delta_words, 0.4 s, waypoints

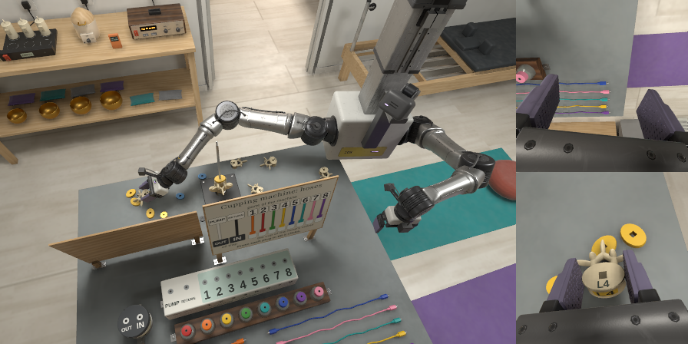R -411 1201 655, -78 57 -26, -32 -1 95, 48. L 503 975 431, 0 100 0, 100 0 6, 94. Base. Camera 1258, 5 84 54, 100 -5 0

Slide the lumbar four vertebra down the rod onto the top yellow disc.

R right 99 down 2 away 67 tipright 1 close 11 L right 0 B500500500
